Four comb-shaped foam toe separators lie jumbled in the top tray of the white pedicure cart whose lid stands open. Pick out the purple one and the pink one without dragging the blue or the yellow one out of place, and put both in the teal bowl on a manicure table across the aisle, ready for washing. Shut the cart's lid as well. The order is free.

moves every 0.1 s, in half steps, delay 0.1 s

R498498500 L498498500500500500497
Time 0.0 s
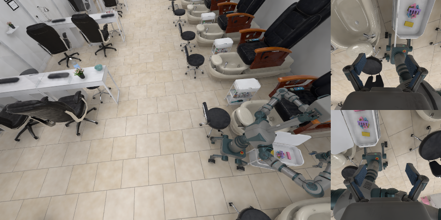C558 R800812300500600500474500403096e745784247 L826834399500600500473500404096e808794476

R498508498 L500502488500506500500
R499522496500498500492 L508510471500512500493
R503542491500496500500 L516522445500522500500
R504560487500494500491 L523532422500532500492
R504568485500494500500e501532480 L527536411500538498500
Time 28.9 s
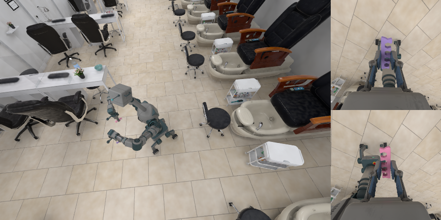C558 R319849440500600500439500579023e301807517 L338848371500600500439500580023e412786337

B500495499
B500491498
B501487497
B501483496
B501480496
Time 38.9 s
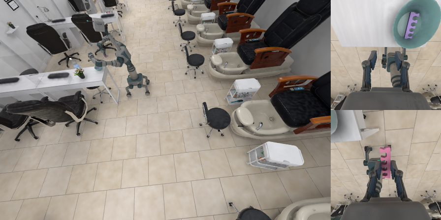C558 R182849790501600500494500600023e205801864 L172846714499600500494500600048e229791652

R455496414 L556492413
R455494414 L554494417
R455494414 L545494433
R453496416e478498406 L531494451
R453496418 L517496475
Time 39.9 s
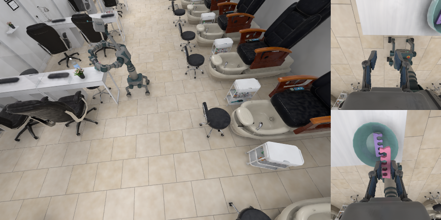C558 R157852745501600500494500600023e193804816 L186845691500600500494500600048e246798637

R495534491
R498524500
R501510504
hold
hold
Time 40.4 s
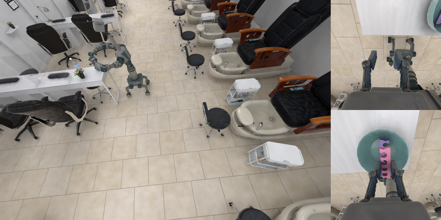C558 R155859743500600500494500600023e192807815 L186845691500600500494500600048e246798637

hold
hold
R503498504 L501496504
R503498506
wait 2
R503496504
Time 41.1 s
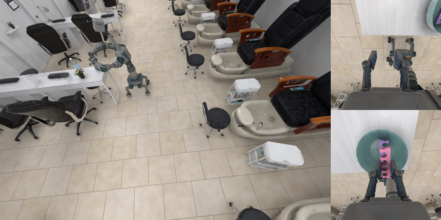C558 R155859743500600500494500600023e192807816 L186845691500600500494500600048e246798637

hold
R500506500
R499524494
R497542490
R495556493
R497556494500500502500
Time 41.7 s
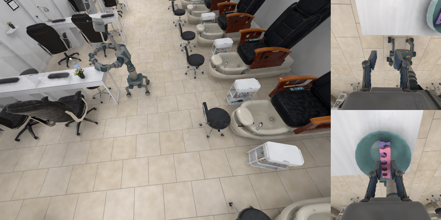C558 R154866742500600500494500600023e191812814 L186845691500600500494500600048e246798637

R502538498
R502520500
R503506504
R503502504500500500523
hold
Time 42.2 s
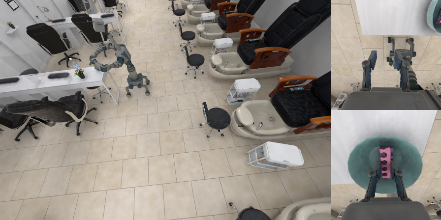C558 R154874741500600500494500600024e190815814 L186845691500600500494500600048e246798637

hold
hold
R502490502
R502476502
R502458502
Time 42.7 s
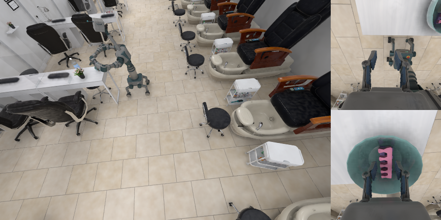C558 R154873741500600500494500600046e191815813 L186845691500600500494500600048e246798637

R502440502
R507424503
R516412510e512458500
R531412520e511452517
R551424529e511458533
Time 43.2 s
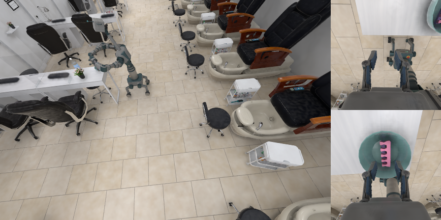C558 R156855742499600500494500600046e193804815 L186845691500600500494500600048e246798637

R566442539e509466549
R577460545e509474559
R573470544500500498500e510476551
R560478536e508486541
R542486522
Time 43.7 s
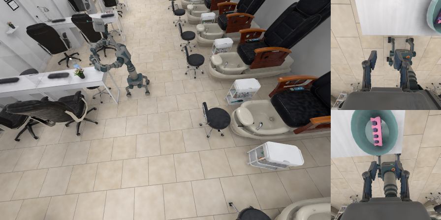C558 R173843752499600500494500600046e197795830 L186845691500600500494500600048e246798637

R520494511
hold
hold
hold
hold
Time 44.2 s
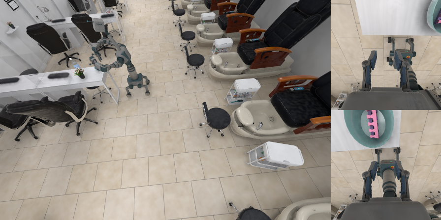C558 R177842754500600500494500600046e197795832 L186845691500600500494500600048e246798637

hold
hold
hold
hold
hold
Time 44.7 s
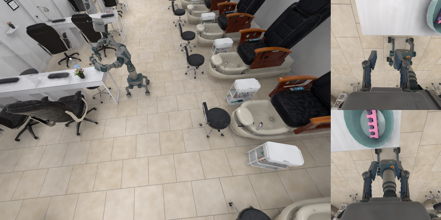C558 R177842754500600500494500600046e197795832 L186845691500600500494500600048e246798637

hold
hold
hold
hold
hold
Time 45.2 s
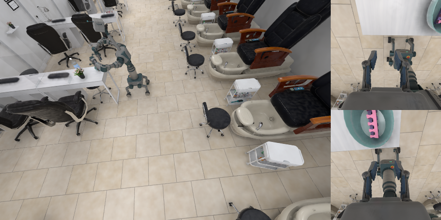C558 R177842754500600500494500600046e197795832 L186845691500600500494500600048e246798637

done
